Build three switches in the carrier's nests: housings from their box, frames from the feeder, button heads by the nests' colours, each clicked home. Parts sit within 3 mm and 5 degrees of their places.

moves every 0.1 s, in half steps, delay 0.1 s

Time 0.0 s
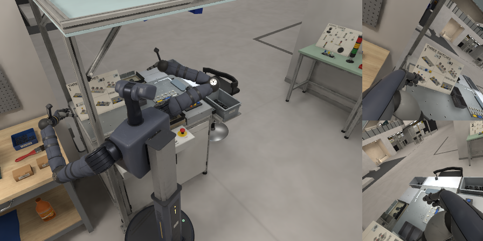C539 R453691629431551550563510577096t515488623i521606624m504606625r487607622l472604602e544688564 L320738564567538564572488432096t515512623i521394624m504394625r487393622l472396602e340757455

hold
E509501
E532505
E565510
E598514
E622518
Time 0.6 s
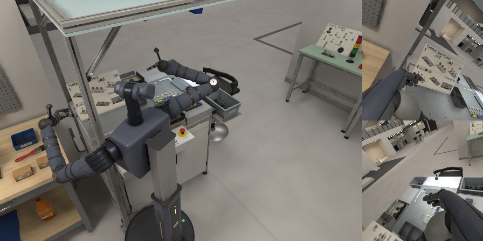C539 R453691629431551550563510577096t515488623i521606624m504606625r487607622l472604602e544688564 L320738564567538564572488432096t515512623i521394624m504394625r487393622l472396602e340757455

E633519
E629519
E610516
E580512
hold
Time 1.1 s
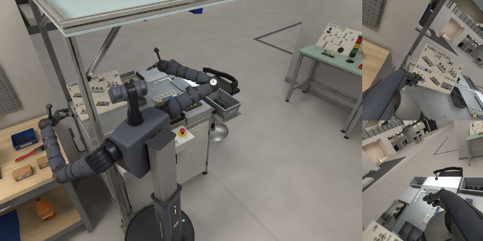C539 R453691629431551550563510577096t515488623i521606624m504606625r487607622l472604602e544688564 L320738564567538564572488432096t515512623i521394624m504394625r487393622l472396602e340757455

hold
hold
hold
hold
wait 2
L488504465496498502500
